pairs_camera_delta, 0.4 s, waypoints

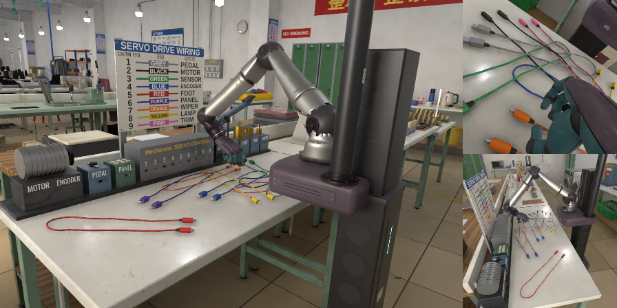R 14 52 1332, 7 92 38, 81 17 -56, 15, tips 17 26 107, 17 68 108, 6 43 75, -10 40 66, -22 40 60. Base. Camera 403, 4 -97 -25

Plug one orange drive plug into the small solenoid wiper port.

position x=+10 y=+24 z=+22 rotation rx=+0.6 ry=+0.6 rz=-0.2 thumb thumb_x=+0 thumb_y=+0 thumb_z=+0 index index_x=-1 index_y=+0 index_z=+0 middle middle_x=+0 middle_y=+0 middle_z=+0 ring ring_x=+0 ring_y=+0 ring_z=-1 little little_x=+0 little_y=+0 little_z=+0 | base forward=+0 left=+0 turn_left=+0.0
